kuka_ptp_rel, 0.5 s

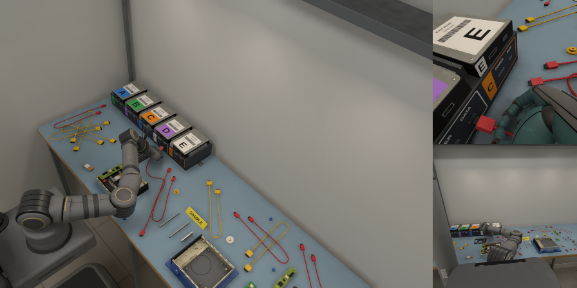R joints 35 100 90 94 45 -83 -14, 617 110 26, 61 43 -66, 11 -88 -46, 0, tips 15 29 91, 17 40 92, 5 37 54. Torso joints 566. Base. Camera -22 -753 1203, 54 45 -72, 71 -70 10

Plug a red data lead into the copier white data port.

PTP_REL {A1 -0.43, A2 -0.94, A3 0.73, A4 -1.93, A5 3.72, A6 -0.20, A7 -5.02}
GRIP(0.1)
